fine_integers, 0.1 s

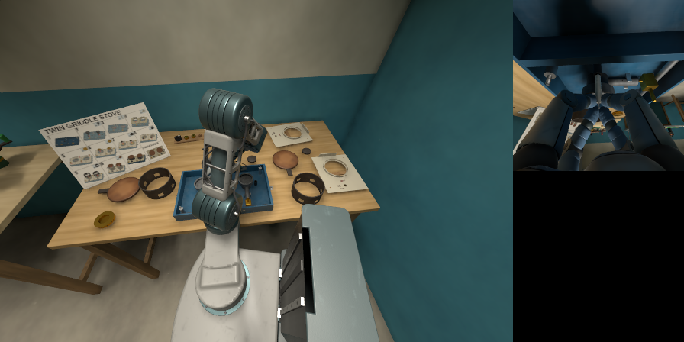R 231 -388 91, 63 18 -76, 36 79 49, 8, tips 0 -15 158, 17 0 158, 0 11 155, -9 0 155. Base. Head -83 49. Camera -49 85 714, 9 -65 -75, -99 -13 0
23118,-38816,9137,6958,23990,4929,758,0,-1533,15805,1669,0,15831,0,1125,15486,-900,0,15493,0,0,0,-14400,8509

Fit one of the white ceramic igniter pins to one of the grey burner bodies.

23016,-38841,8627,6953,23982,4916,0,0,-704,15439,86,100,15037,0,436,15138,-230,0,15109,2,0,3,-14397,8509
